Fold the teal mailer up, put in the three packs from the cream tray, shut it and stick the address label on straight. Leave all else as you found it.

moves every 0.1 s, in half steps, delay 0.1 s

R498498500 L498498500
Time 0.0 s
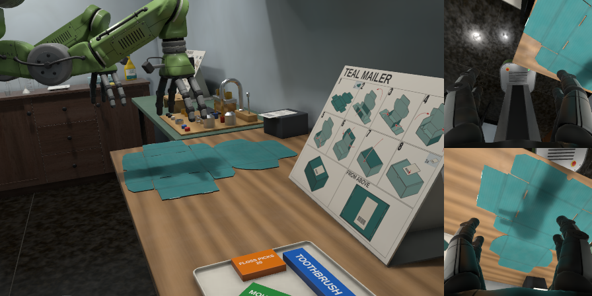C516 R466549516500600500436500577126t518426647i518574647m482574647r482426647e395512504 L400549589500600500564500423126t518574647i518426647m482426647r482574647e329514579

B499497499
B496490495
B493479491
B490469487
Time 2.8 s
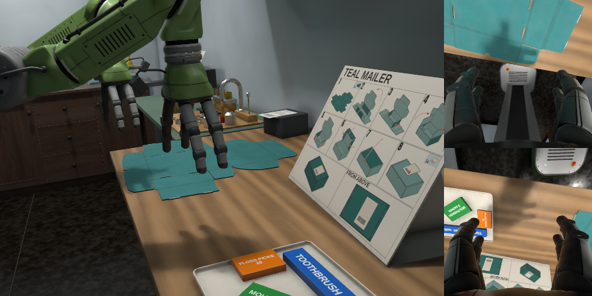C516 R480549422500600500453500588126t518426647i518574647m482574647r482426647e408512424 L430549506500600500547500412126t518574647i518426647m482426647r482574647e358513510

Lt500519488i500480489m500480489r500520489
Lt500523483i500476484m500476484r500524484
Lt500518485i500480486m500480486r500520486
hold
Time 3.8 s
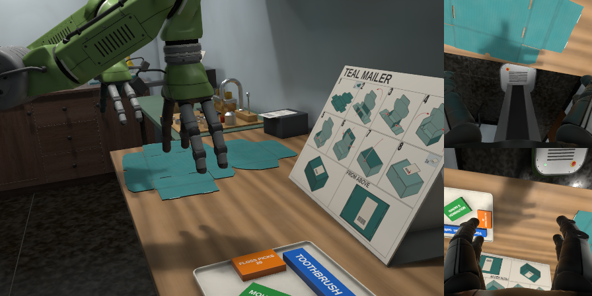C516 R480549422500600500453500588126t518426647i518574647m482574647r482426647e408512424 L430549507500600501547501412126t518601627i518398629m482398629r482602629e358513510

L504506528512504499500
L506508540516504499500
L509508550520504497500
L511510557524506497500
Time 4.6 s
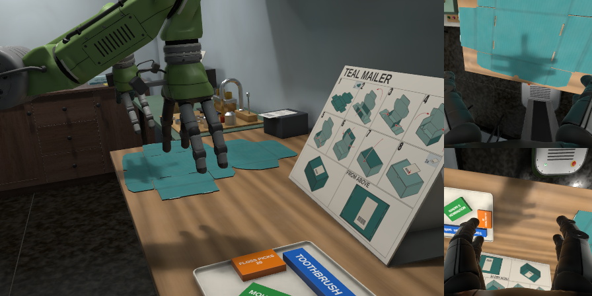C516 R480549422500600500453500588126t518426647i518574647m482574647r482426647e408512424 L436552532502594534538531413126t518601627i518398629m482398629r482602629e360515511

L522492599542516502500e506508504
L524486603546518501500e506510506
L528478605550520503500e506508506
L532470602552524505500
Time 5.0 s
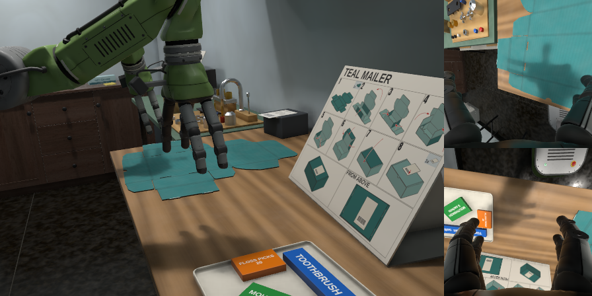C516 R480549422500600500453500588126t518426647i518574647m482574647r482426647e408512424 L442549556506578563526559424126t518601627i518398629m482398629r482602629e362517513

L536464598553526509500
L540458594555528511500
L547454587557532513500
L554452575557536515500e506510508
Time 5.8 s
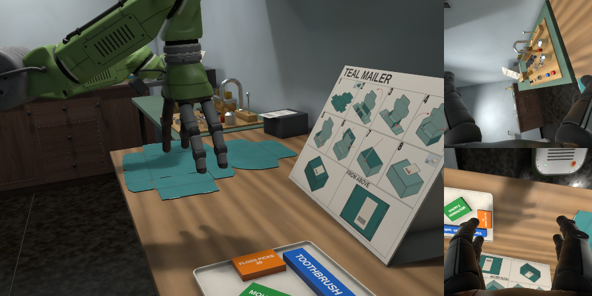C516 R480549422500600500453500588126t518426647i518574647m482574647r482426647e408512424 L467529589537516592481598491126t518601627i518398629m482398629r482603629e368521517

L582488505552548531500
L582504491550550533500
L579522477546554537500
L576540468542556542500
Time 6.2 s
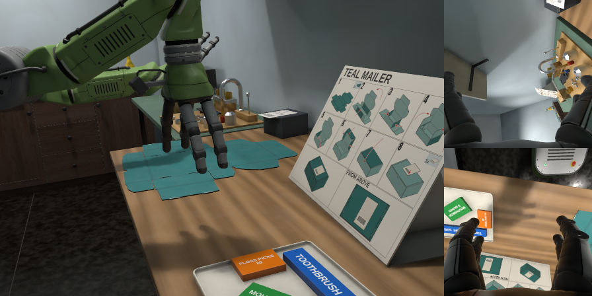C516 R480549422500600500453500588126t518426647i518574647m482574647r482426647e408512424 L486530587566498575461585537126t518601627i518398629m482398629r482603629e371523520

L568558460540556542500
L559566450534556540500
L553562445526556537500
L547546443518556529500
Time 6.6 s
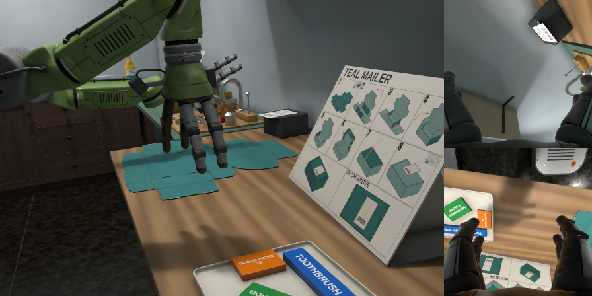C516 R480549422500600500453500588126t518426647i518574647m482574647r482426647e407512424 L500541578588503547461561569126t518601627i518398629m482398629r482603629e372525523

L541530444507554526500e523496523
L535514450501550524500
L524510457498546526500
L512510465496540530500
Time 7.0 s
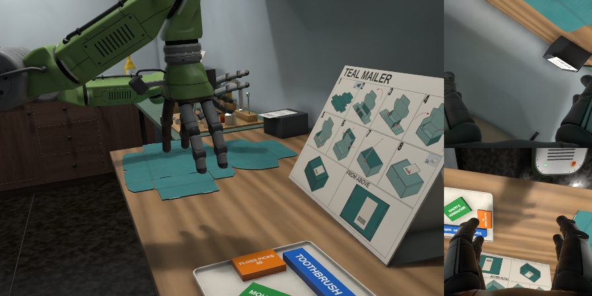C516 R480548422500600500453500588126t518426647i518574647m482574647r482426647e408512424 L510548564597521508482551584126t518601627i518398629m482398629r482603629e379522529

L498516474496534534500
L487522487498528538500
L478526497498522540500
L469526510500518542500
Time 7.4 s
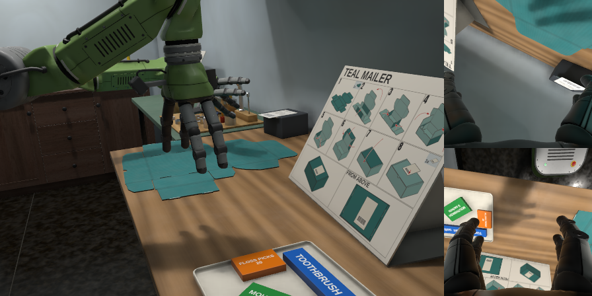C516 R480549422500600500453500588126t518426647i518574647m482574647r482426647e407512424 L508554560588546488486548587126t518601627i518398629m482398629r482603629e384512534

L461524518502512542500
L455522527502508542500
L452518533504504542500
L450514537506500540500
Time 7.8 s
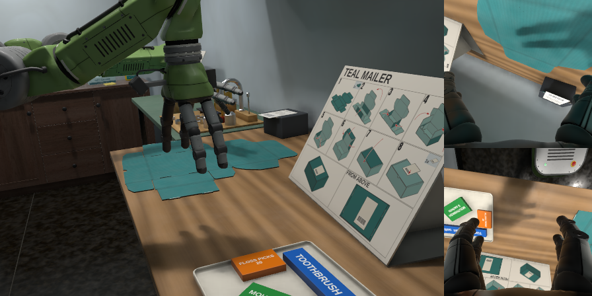C516 R480549422500600500453500588126t518426647i518574647m482574647r482426647e407512424 L499560565571568484480542588126t518601627i518398629m482398629r482603629e387506537

L450510539506498538500
L450506539506496534500
L452502539508494532500
L454500537508494528500
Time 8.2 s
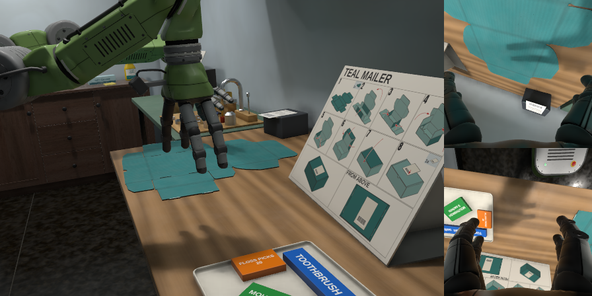C516 R480549422500600500453500588126t518426647i518574647m482574647r482426647e407512424 L487563574549587490467529590126t518601627i518398629m482398629r482603629e390497542

L458496534507494524500
L464496532507494522500
L469494526505496518500
L473494520505496514500
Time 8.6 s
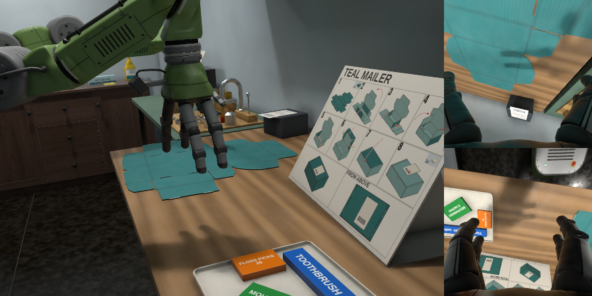C516 R480548422500600500453500588126t518426647i518574647m482574647r482426647e407512424 L480563581536593495460520589126t518601627i518398629m482398629r482603629e391495543

L481494515505496510500
L486496509502498508500
hold
hold
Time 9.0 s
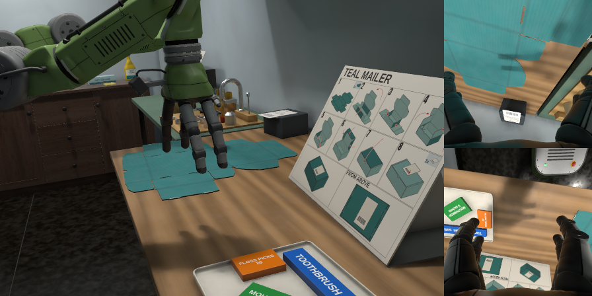C516 R480549422500600500453500588126t518426647i518574647m482574647r482426647e407512424 L476562584530595498457515589126t518601627i518398629m482398629r482603629e392494544

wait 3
L496498498
hold
L498498498
hold
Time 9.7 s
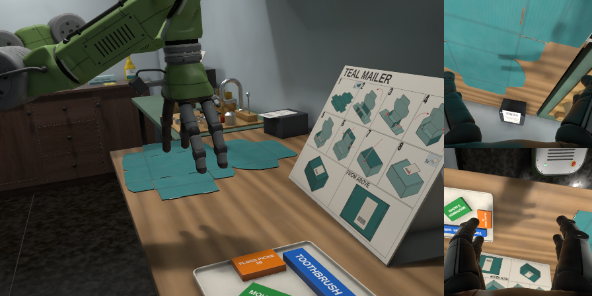C516 R480549422500600500453500588126t518426647i518574647m482574647r482426647e407512424 L476562584530596498457515589126t518601627i518398629m482398629r482603629e392494544

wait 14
R498502498498498500500
R496506496496496500500
R494512492492492502500
R491520488486486503500
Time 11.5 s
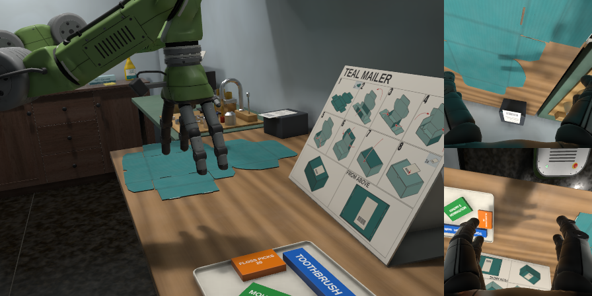C516 R480550421499600497450502587126t518426647i518574647m482574647r482426647e407512424 L476562584530596498457515589126t518601627i518398629m482398629r482603629e392494544

R491528484482480505500
R489532483478476505500
R489536479472470506500
R489538475468464508500
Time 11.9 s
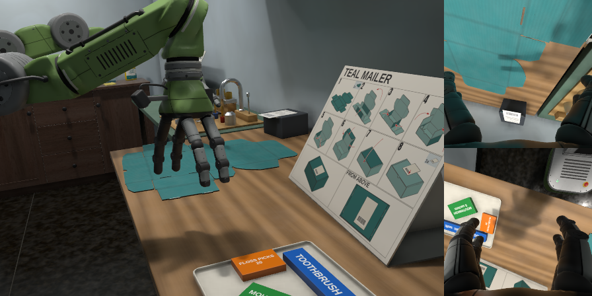C516 R478556417497598483437512577126t518426647i518574647m482574647r482426647e406514425 L476562584530596498457515589126t518601627i518398629m482398629r482603629e392494544

R488538473465460510500
R490538471461454512500
R492536470457448515500
R498530472451442517500
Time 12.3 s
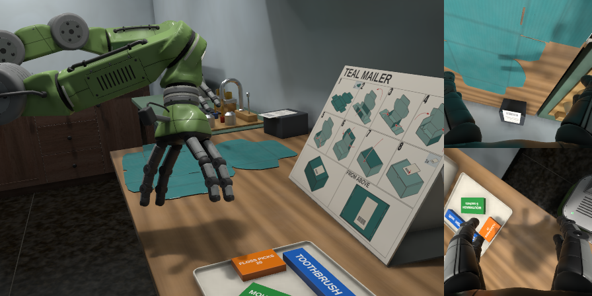C516 R477565410499589455415523547126t518426647i518574647m482574647r482426647e402518426 L476562584530596498457515589126t518601627i518398629m482398629r482603629e392494544

R505526476447434519500
R509522483445428521500
R516516497441424523500e462532496 Le500500502
R527508512437420522500e462530494
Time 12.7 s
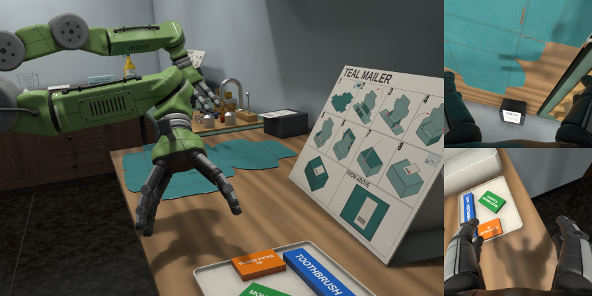C516 R479570405518566427402515490126t518426647i518574647m482574647r482426647e395523427 L476562584530596498457515589126t518601627i518398629m482398629r482603629e392494544

R536500534435418518500e461526490 Le500500502
R546490559438418510500e465520486
R553480589444418499500e469518486 Le502498502
R555468619455418487500
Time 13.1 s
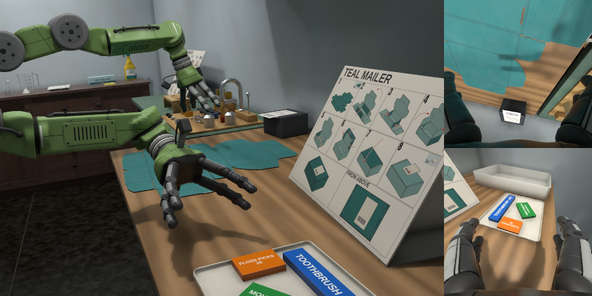C516 R489568415558534426426485435126t518426647i518574647m482574647r482426647e387529425 L476562584530596498457515589126t518601627i518398629m482398629r482603629e392494544

R549460647469418478500
R535462662481420477500
R520472667487422483500
R503488660492424492500
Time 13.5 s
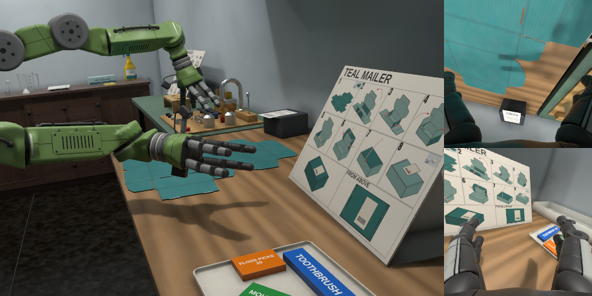C516 R500559454596508474477473406126t518426647i518574647m482574647r482426647e383532422 L476562584530596498457515589126t518601627i518398629m482398629r482603629e392494544

R490502645496428500500e491492490 Le502502502
R478512632498430506500
R463518624499432510500
R447522619501434514500
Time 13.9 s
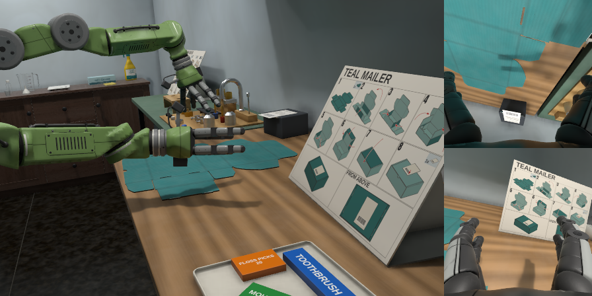C516 R496562485596512525527470408126t518426647i518574647m482574647r482426647e381531420 L476562584530596498457515589126t518601627i518398629m482398629r482603629e392494544

R433520616501434516500
R418520607501432516500
R406518598501432516500
R395514586501432516500
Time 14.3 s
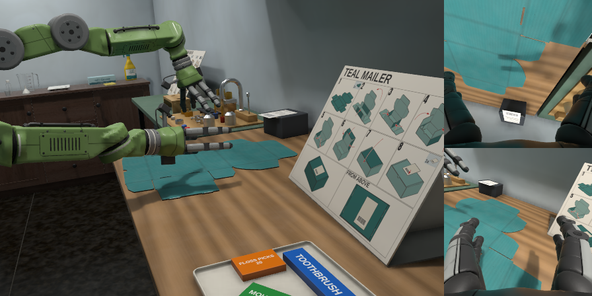C516 R481567508576521562565474429126t518426647i518574647m482574647r482426647e380529419 L476562584530596498457515589126t518601627i518398629m482398629r482603629e392494544

R388506577499432514500
R388494571494432506500
R393486562492432496500
R403478554491430486500
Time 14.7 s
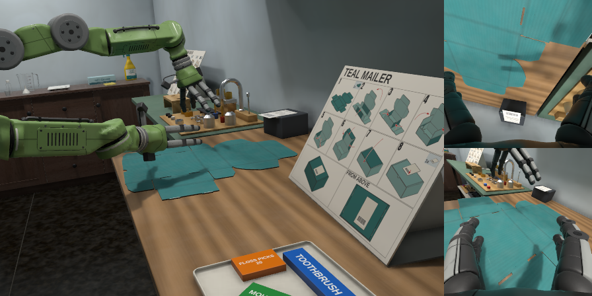C516 R452568527531528591594476476126t518426647i518574647m482574647r482426647e381525419 L476562584530595498457515589126t518601627i518398629m482398629r482603629e392494544

R412476541489430479500 L498498498
R419478527487432475500
R427484512484432473500
R434490498484434473500
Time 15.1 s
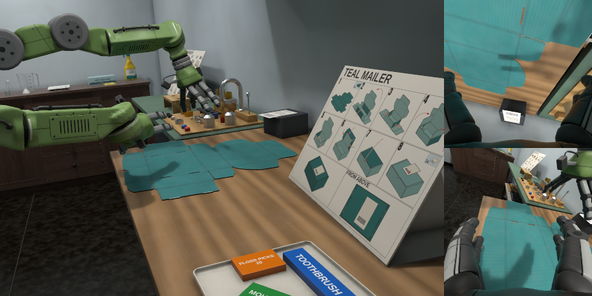C516 R433565534489537592587459527126t518426647i518574647m482574647r482426647e385524424 L476562584530595498457515589126t518601627i518398629m482398629r482603629e392494544

R443494485484438473500
R454500473482442471500e525498525
R464504464480444471500e525498523
R475506457480446471500e525494525
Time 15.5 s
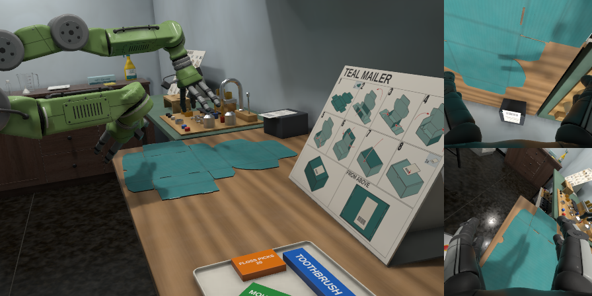C516 R421566528461554575556449565126t518426647i518574647m482574647r482426647e390524428 L476562584530595498457515589126t518601627i518398629m482398629r482603629e392494544

R487506453480450473500e525492525
R497506450481454475500
R507504448481456475500
R513504447481458475500
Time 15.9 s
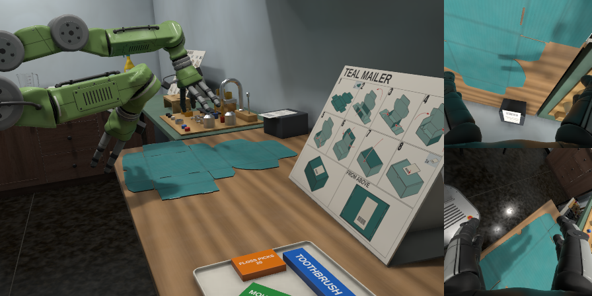C516 R419568518452570553523452584126t518426647i518574647m482574647r482426647e393522431 L476562584530595498457515589126t518601627i518398629m482398629r482603629e392494544

R519502449483462475500e519492519
R525498450483466477500e517494517
R529496454483470479500e517492517
R530494458483472479500e515490515
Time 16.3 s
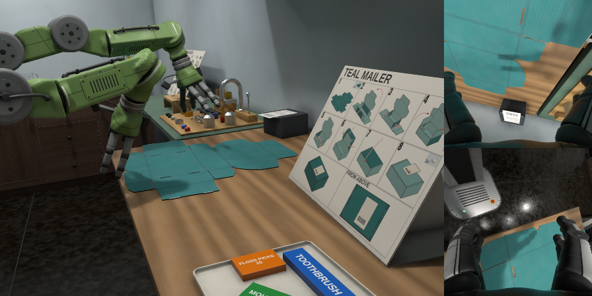C516 R424570506454584530490462592126t518426647i518574647m482574647r482426647e396520434 L476562584530595498457515589126t518601627i518398629m482398629r482603629e392495544

R530492460485474481500e513492513
R530492464487478483500e513492511
R528492470487480485500e513494511
R524492473489484489500e511494511
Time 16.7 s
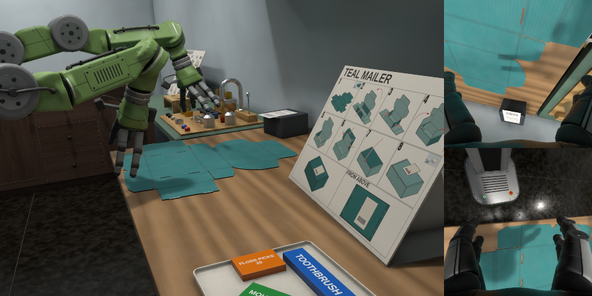C516 R431569497463592513469475592126t518426647i518574647m482574647r482426647e398519436 L476562584530595498457515589126t518601627i518398629m482398629r482603629e392495544

R521492477491488490500e508494508
R517492483493490490500e506496508
R511494487494492492500e506498506
R507496490496494496500e504498506
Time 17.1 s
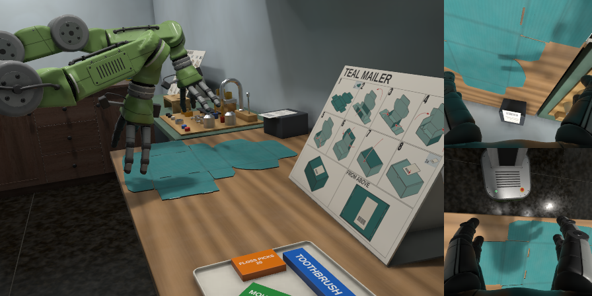C516 R436568492469595504459483589126t518426647i518574647m482574647r482426647e399518437 L476562584530595498457515589126t518601627i518398629m482398629r482603629e392495544

Re504498504
R500498498
R498498498500500498500
hold
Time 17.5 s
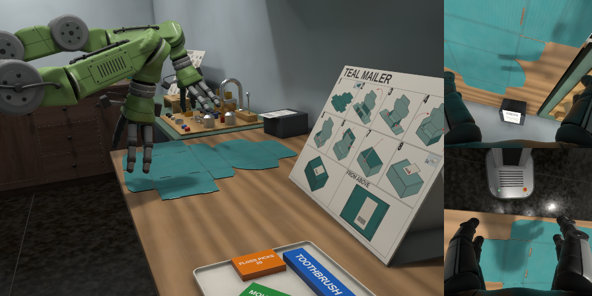C516 R436567492470595502457485589126t518426647i518574647m482574647r482426647e400517437 L476562584530595498457515589126t518601627i518398629m482398629r482603629e392495544

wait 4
R498498498
hold
hold
R498528498t500502500i500498500m500498500r500502500e502498502 L498526498t500498501i500502501m500502501r500498501e502524502
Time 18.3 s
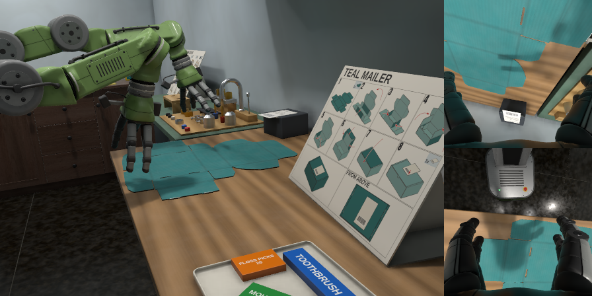C516 R436567491470595502457485589126t518426647i518574647m482574647r482426647e399517437 L476562584530595498457515589126t518601627i518398629m482398629r482603629e392495544

R498558498t500507500i500493500m500493500r500507500 L498556498t500493506i500509505m500509505r500491505
R498568498t500512500i500488500m500488500r500512500 L498568500t500488510i500513508m500513508r500487508
R500562498t500511500i500489500m500489500r500511500 L498560500502500498500t500488510i500513508m500513508r500487508
R500538498t500509500i500489500m500489500r500511500 L498536498t500488509i500512508m500512508r500488508
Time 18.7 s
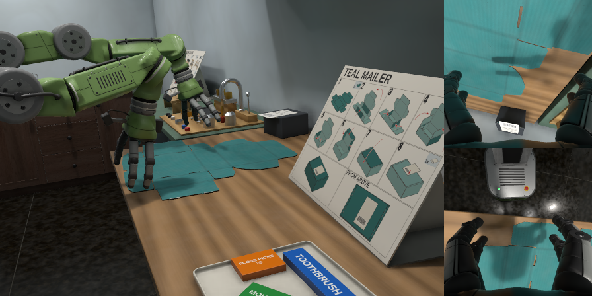C516 R436581491470595501457485589109t518437647i518563647m482563647r482437647e399522437 L476575584530595498457515589126t518590636i518409636m482409636r482591636e392502545

Rt500506500i500489500m500489500r500511500 L498510498t500488508i500511508m500511508r500488508
Rt500505500i500489500m500489500r500511500 Lt500489507i500512507m500512507r500488507
R498498496500500500500t500505500i500489500m500489500r500511500 Lt500495503i500506503m500506503r500495503
R498500498t500507500i500489497m500489497r500511497 Lt500495502i500511504m500511504r500490504
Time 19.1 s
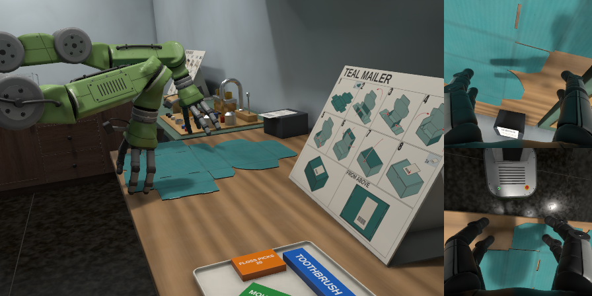C516 R436582491470595502457485589091t518444647i518551647m482551647r482449647e399523437 L476577584530595499457515589126t518578644i518421643m482421643r482579643e392503544

Rt500508500i500489493m500489493r500511493 Lt500502499i500501501m500501501r500500501
Rt500508499i500488487m500488487r500512487 Lt500499500i500501501m500501501r500498501
Rt500508496i500489486m500489486r500511486 L498498498t500499501i500500501m500500501r500499501
Rt500509493i500496493m500496493r500504493 Lt500498501i500507503m500507503r500496501
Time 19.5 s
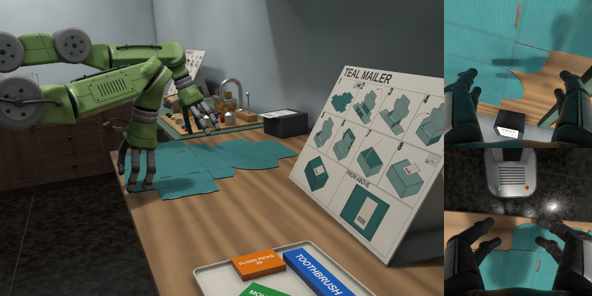C516 R436583491470595501457485589067t518453646i518536638m482536638r482464638e399523437 L476577584530595499457515589126t518577644i518424645m482424645r482576645e392503544

Rt500509490i500497495m500497495r500503495 Lt500487504i500525507m500525507r500480506
Rt500511487i500499498m500499498r500501498 Lt500498502i500500501m500500501r500499501
Rt500509495i500496498m500496498r500504498 Lt500500501
Rt500508502i500488496m500488496r500512496 Lt500505499
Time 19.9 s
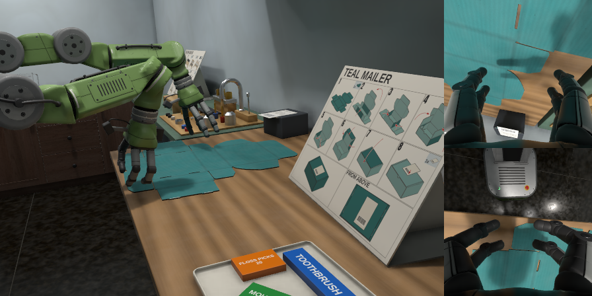C516 R436583491470595501457485589049t518467634i518531631m482531631r482469631e399523437 L476577584530595499457515589120t518571648i518435650m482435650r482567649e392503544

Rt500497502i500500501m500500501r500500501 Li500495498m500495498
R498502500t500500496i500502501m500502501r500498501 L498500498
R500532506t500499495i500506502m500506502r500494502e502500502 L496514492e500516498
R501564510i500503500m500503500r500497500e506498506 L493532486e496532494
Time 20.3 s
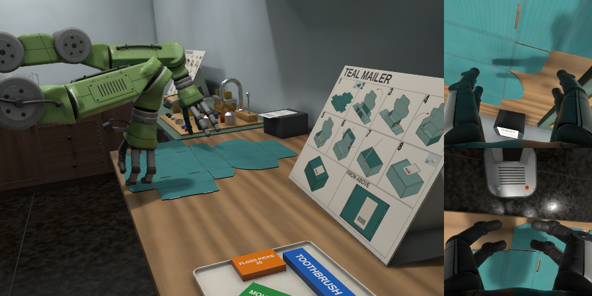C516 R436586492470595501457485589044t518469632i518529631m482529631r482471631e399523437 L475578584530595499457515589126t518574647i518426647m482426647r482573647e392504544

R501558510t500500498e506498508 L493532486e496530494
R502530506t500500499e504498506 L496520492e498522496
R502524508r500495505e504502502 L493510488e494520492
R507522514r500494506e508504508 L489504483e485522487
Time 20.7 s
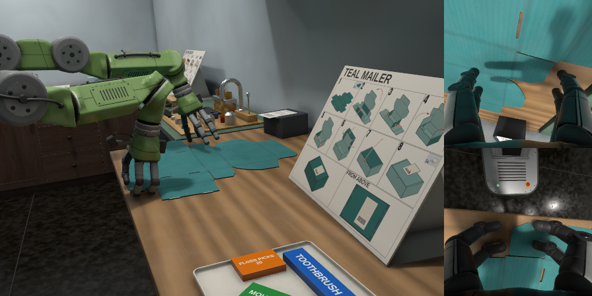C516 R437591494472596502457486589046t518469631i518531631m482530629r482473625e401522439 L474583581530595499457515589126t518574647i518426647m482426647r482573647e390510542

R506520508m500502502r500493508 L485502483e481518485
R502520492r500492509 L481504485e477516485
R501520480m500502503r500491510 L475502485
R500520474m500501503r500488510 L469500482
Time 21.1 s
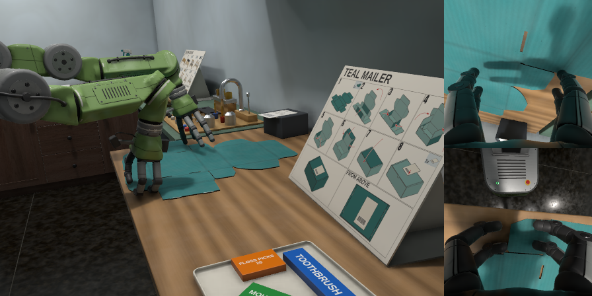C516 R439591495473596502457486589046t518469631i518531631m482532630r482476626e402522440 L470583578530595499457515589126t518574647i518426647m482426647r482573647e387513540

R500520468r500484510 L465498480
R500522462r500480510 L465498476
R498522458m500497501r500478510 L464498474
R498522458m500496501r500475510 L462500472
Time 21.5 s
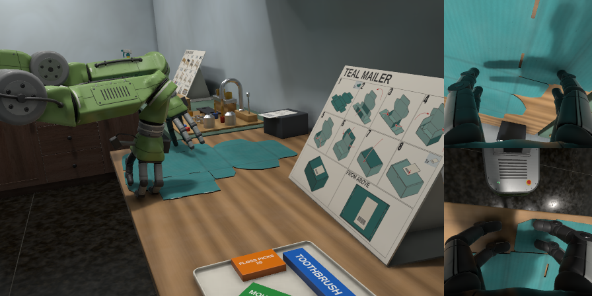C516 R440591490473596503456485588046t518469631i518531631m482534631r482479627e400522437 L461583573531595499457515589126t518574647i518426647m482426647r482573647e376517534

R498522462m500496501r500473510 L464500474
R496524466m500496500r500471509 L467500476
R496524468m500496500r500470509 L471500480
R496524468r500469508 L477500481
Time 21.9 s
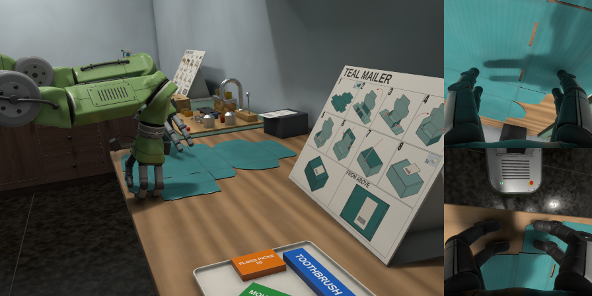C516 R441591486473596503456485588046t518469631i518531631m482532631r482478628e400522436 L454584569531595499457515589126t518574647i518426647m482426647r482573647e370519530

R494524474m500497500r500468508 L487498489
Rr500467507 L498498494
R491518480m500498499 L504494500
R491510477m500499499r500467507 L504486506
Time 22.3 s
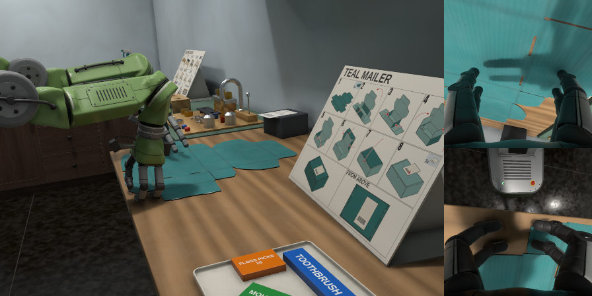C516 R441591484473596502456486588046t518469631i518531631m482529631r482473628e399522435 L451583567531595499457515589126t518574647i518426647m482426647r482573647e367520528

R491488477m500501499r500471506 L504464508
R493466480m500502500 L508448506
R524470505506502498500m500502500r500486502 L535460488513496487500
R562484534509500489500r500512499 L570486468528494470500
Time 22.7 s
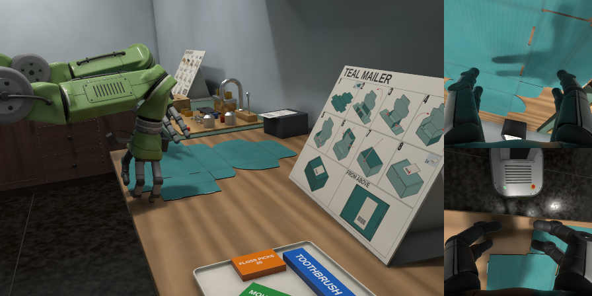C516 R443585482473596503456485589046t518469631i518531631m482530631r482446635e398519434 L456575568534594503456513589126t518574647i518426647m482426647r482573647e368518528

R581494547511500485500m500501500r500520496 L588500457534492462500
R583496551511500481500r500520496 L592504457534492462500
R583496551511500479500r500513497 L586512457534494462500
R583496549511500479500 L576520462532494464500
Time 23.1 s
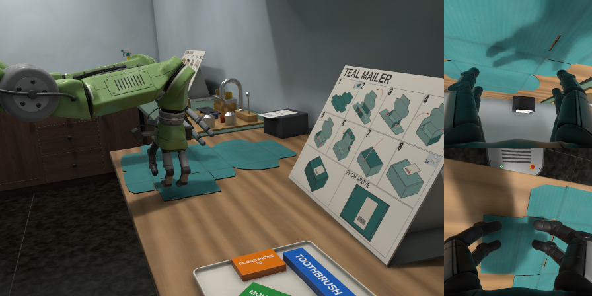C516 R461585493484598510454484587046t518469631i518531631m482531630r482466631e409521441 L476576560556578527453503588126t518574647i518426647m482426647r482573647e367525520

R583496549511500479500 L545516473521498477500
R581496551513500479500 L515504487507500490500
R581494551513502479500
R581494551513502479500
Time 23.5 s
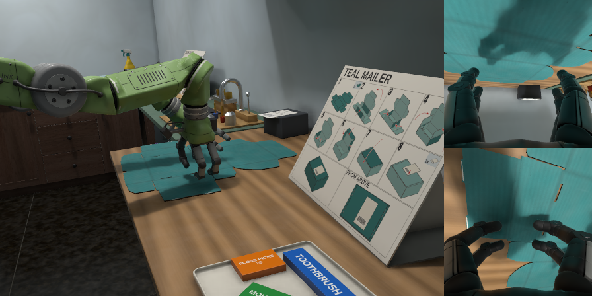C516 R480584504498598518452483586046t518469631i518531631m482531630r482469631e419520448 L482577557563570534452500588126t518574647i518426647m482426647r482573647e368528518

R583496551513500479500
R583498549511500479500
R583496549511500477500
R581496549513500477500
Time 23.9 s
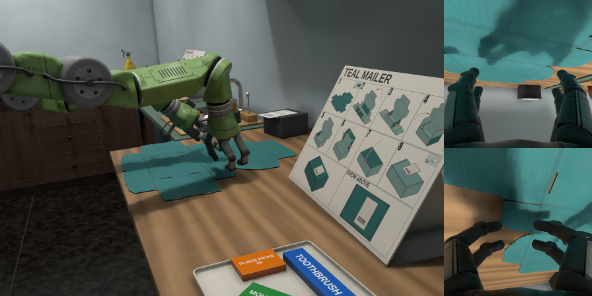C516 R499584516511596525449483585046t518469631i518531631m482531630r482469631e429518455 L482577557563569534452500588126t518574647i518426647m482426647r482573647e367528518

R575506546511502479500
R564516540509502481500
R537512524507500488500
R512502507
